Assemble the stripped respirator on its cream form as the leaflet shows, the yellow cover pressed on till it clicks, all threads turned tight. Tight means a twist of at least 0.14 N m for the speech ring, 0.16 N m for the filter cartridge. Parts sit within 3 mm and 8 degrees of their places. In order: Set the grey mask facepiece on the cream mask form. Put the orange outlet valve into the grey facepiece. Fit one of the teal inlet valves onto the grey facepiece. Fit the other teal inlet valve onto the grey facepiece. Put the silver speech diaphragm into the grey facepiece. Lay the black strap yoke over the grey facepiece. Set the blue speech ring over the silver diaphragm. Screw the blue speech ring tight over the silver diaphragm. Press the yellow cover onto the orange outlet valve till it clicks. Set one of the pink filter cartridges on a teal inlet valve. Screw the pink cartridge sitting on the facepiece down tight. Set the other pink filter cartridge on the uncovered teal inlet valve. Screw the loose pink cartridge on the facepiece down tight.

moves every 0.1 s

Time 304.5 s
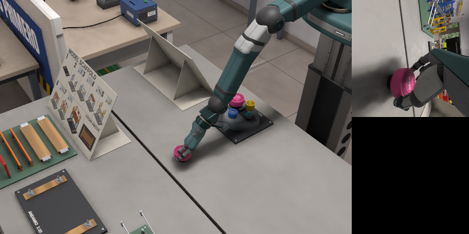C542 R508809550456587522457500410045t515506624i515588625m507543574e582687591

Rt500505500i500495500
Rt501500500i500495500
Rt500505500
Rt501511500i501490500m500500497
Rt500518499i501485499
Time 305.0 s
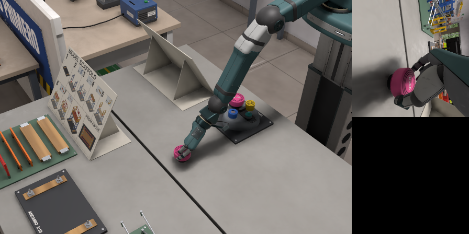C542 R508809550456587522457500410041t515508624i515585625m507543573e582687591

Rm500500497
Rt500517499i501484499m500500497
Rm500500497
Rt501517499m500500497
Rm500500497
hold
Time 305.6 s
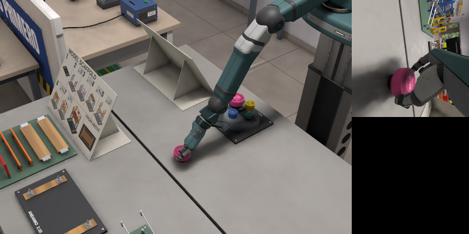C542 R508809550456587522457500410040t514510625i515585625m507543567e582687591

R501495500m500500497
R502487501
R507482504
R516480511m500501498
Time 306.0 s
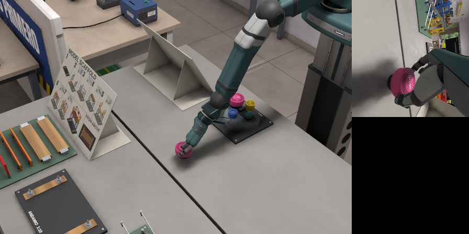C542 R510803551456587522457500410040t515510625i515585625m507544565e581681590

R526485518500501499500
R536493525
R541494529500501500500
R542489529
